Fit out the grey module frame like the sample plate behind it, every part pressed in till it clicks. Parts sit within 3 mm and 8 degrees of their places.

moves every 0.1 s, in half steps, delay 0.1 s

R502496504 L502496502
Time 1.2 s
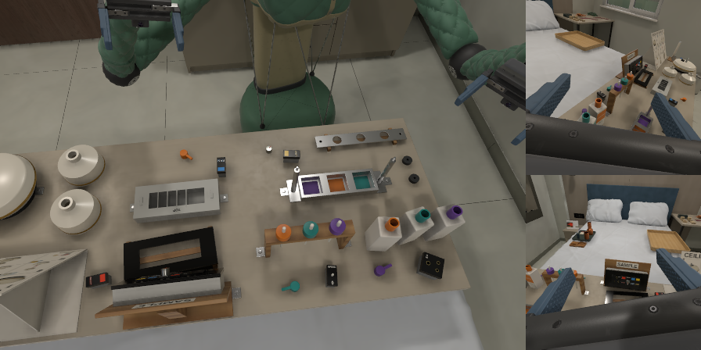C561 R450602371524515404407474473110e384700463 L604624346422518440440505580110e674699468

R502492504 L502492504
R502478502e502484500 L502480504e494484497
R502462502e502468500 L502464502e494466497
R502448504e500454500 L502448504e495454495
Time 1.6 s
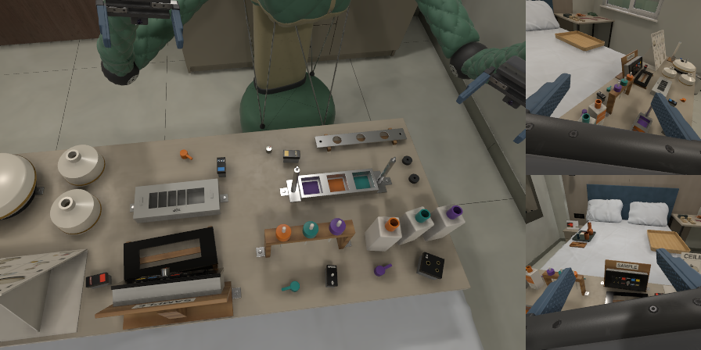C561 R450598371524515404407474473110e384696463 L604619346422518440440505580110e674695468

R501444506e497448496 L502444504e497452492
R502446504e497450496 L500446502e497452492
R502456502e500460498 L500456502e495460495
R500456502e502460500 L502456502e495460495
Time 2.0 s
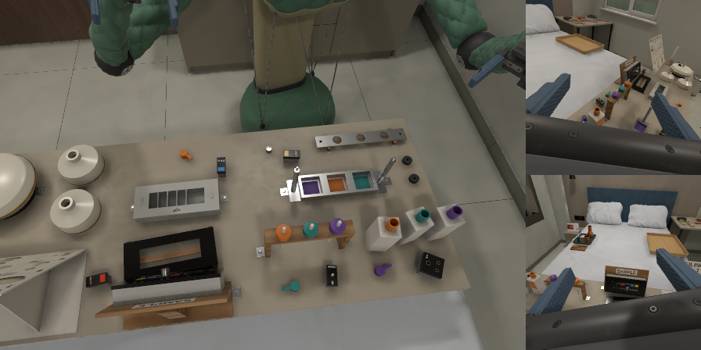C561 R450588371524515404407474473110e383686462 L604609346422518440440505580110e674685467

R500456502e502462500 L502458504e494460497
R502464504e505470505 L502466504e494466501
R502478504e507484507 L502478504e494478501
hold
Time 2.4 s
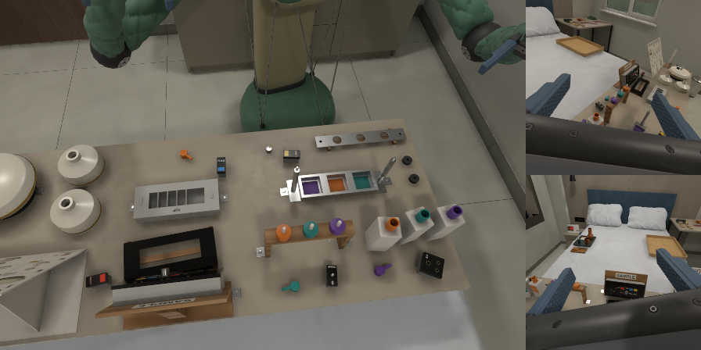C561 R449581371524515404407474473110e384679463 L604602347422518440440505580110e674677468

hold
hold
hold
R510522503504502500460
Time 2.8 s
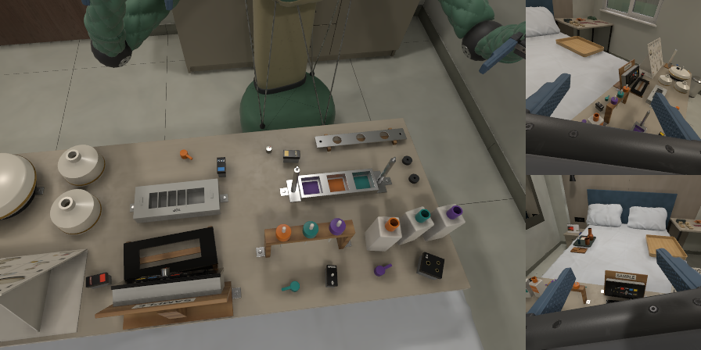C561 R449581371524515404407474473110e384679464 L604603346422518440440505580110e674677468

R516552500510504499460
R523578497514506498460
R527596495518506498460
R529606495521508496474
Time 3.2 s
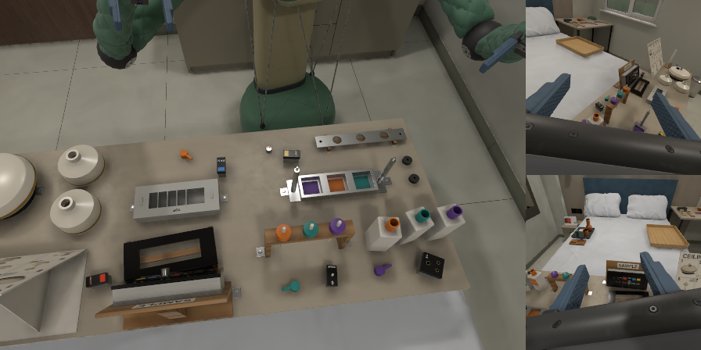C561 R453595370521523405406477474070e386684466 L604602346422518440440505580110e674677468

R529606495523508497500 L502496502
R529606497522508499500
R529606497521508496500
R529612495523508497500
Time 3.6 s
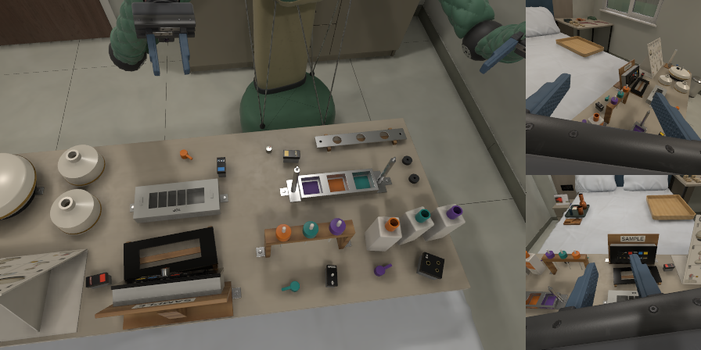C561 R459619368516537409404483477044e391693473 L604602346422518440440505580110e674677468

R527608495523510497500
R527608497523510497500
R526608499521510496500
R526610499521510496500
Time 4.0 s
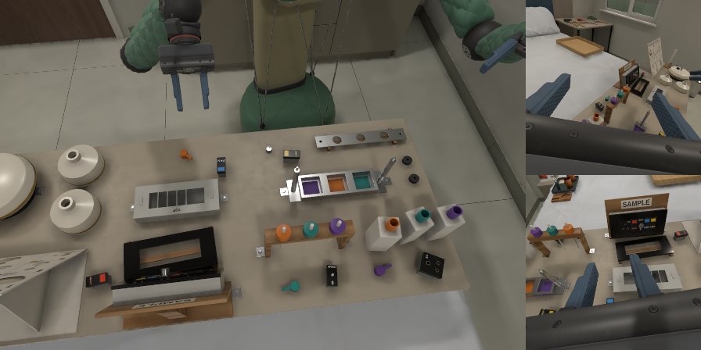C561 R465643367511551415402490481044e396701479 L604602346422518440440505580110e674677468

R524608499521510494500
R522606499521510494500
R520604500521510496500
R514596502519510496500
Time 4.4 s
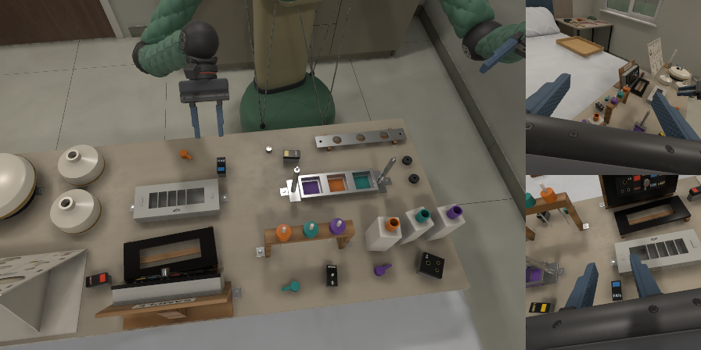C561 R470668366507564423401496488044e402708485 L604602346422518440440505580110e674677468

R510582503515508496500
R504560502510506497500
R502542502506504499500
R502522502504502498500
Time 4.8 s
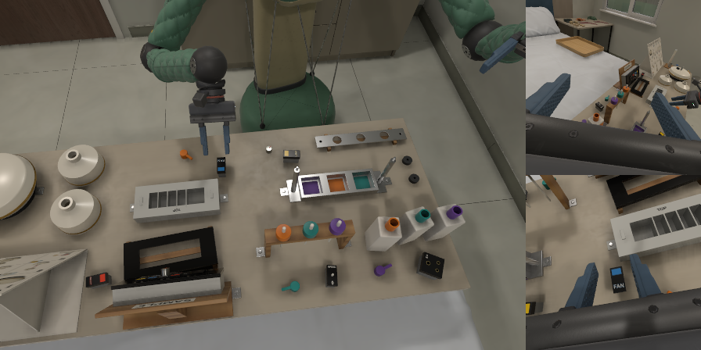C561 R471684366504571430400500493044e406713490 L604602346422518440440505580110e674677468

hold
hold
hold
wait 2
R502492504
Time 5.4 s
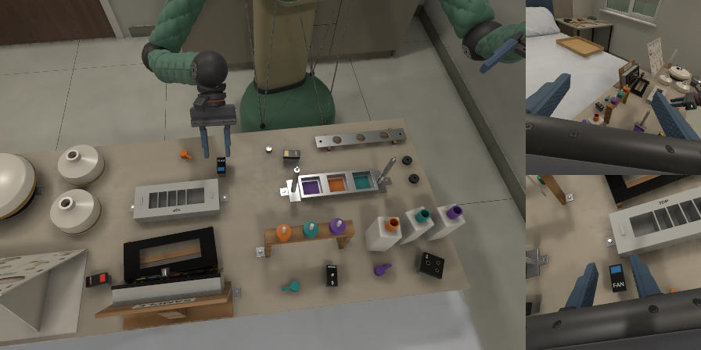C561 R471687366504572431400500494044e407714491 L604602346422518440440505580110e674677468

hold
hold
hold
R504536502500502502500
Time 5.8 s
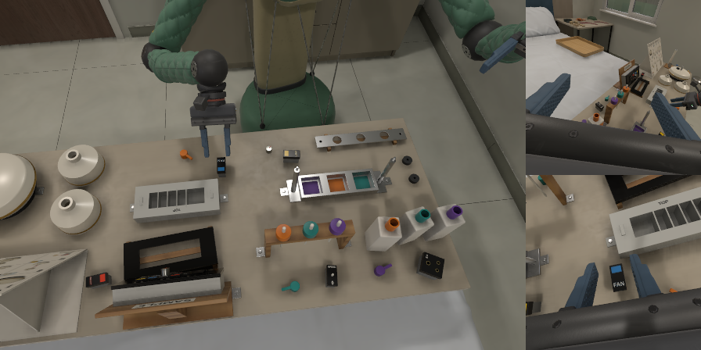C561 R471686366504572431400500494044e407714491 L604602346422518440440505580110e674677468

R506572503500504502500
R506568503
R502542502
R500518502
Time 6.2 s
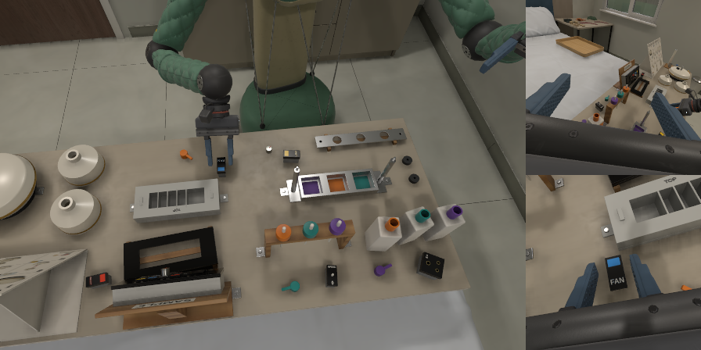C561 R472698366503572431400500496044e409717497 L604602346422518440440505580110e674677468

R502510504
hold
hold
R500496502500500500460
